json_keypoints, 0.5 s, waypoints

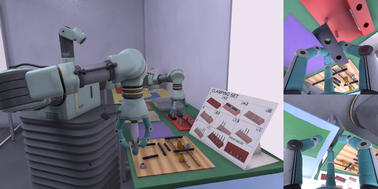R 481 -301 210, 0 0 -100, -43 90 0, 40, tips 0 -29 147, 24 14 147, -24 14 147. L 475 419 100, 0 -1 -100, 92 40 0, 21, tips 0 27 146, 6 -12 140, -6 -12 140. Base. Camera 707 -835 486, -34 92 -20, 94 34 -3
{"right": {"points": [481.3, -300.9, 330.3, 494.1, -328.0, 210.2, 468.4, -273.6, 210.3], "thumb": [0.0, -28.5, 146.6], "index": [24.1, 13.9, 146.7], "middle": [-24.1, 13.9, 146.7]}, "left": {"points": [475.3, 419.7, 220.5, 493.8, 427.0, 100.4, 456.6, 410.9, 100.6], "thumb": [0.0, 27.5, 146.4], "index": [5.8, -12.4, 140.1], "middle": [-5.9, -12.3, 140.3]}, "base": [0.0, 0.0, 0.000]}

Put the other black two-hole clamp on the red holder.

{"right": {"points": [481.4, -300.9, 330.4, 494.1, -327.7, 210.3, 468.5, -273.5, 210.5], "thumb": [0.0, -29.0, 146.6], "index": [23.8, 14.3, 146.8], "middle": [-23.8, 14.3, 146.8]}, "left": {"points": [476.1, 451.2, 200.0, 487.4, 457.0, 80.0, 465.1, 444.4, 80.0], "thumb": [0.0, 1.5, 134.4], "index": [-5.2, 4.6, 129.1], "middle": [5.1, 4.7, 129.3]}, "base": [-0.1, -0.1, 0.000]}
